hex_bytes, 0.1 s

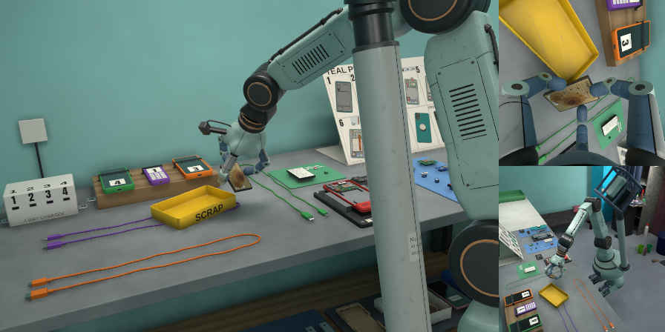R -61 348 1014, -35 83 45, 44 -28 86, 44, tips 0 -33 134, 18 11 129, -30 18 135. Base. Camera 440, -2 32 95, 100 6 0

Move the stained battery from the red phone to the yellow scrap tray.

8B77A788A8317A87B4CD0800800800800800800800800800800800800
